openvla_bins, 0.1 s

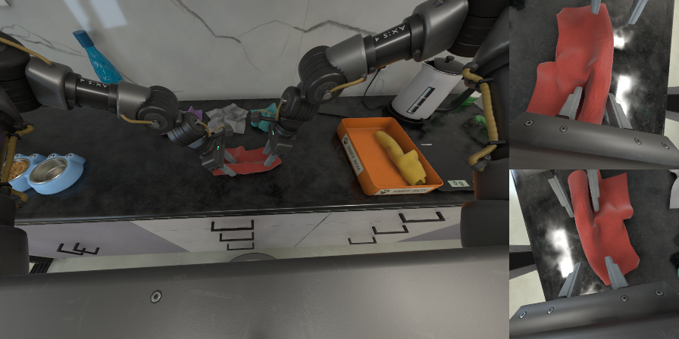R 43 -42 569, -31 55 78, -5 -83 56, 41. L -80 -9 606, 50 47 73, 4 83 -56, 44. Base. Head -3 56. Camera 519, 0 -56 -83

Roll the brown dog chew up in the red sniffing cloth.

128 128 129 128 129 126 86 126 126 125 128 126 129 103 128 128 128 128 128
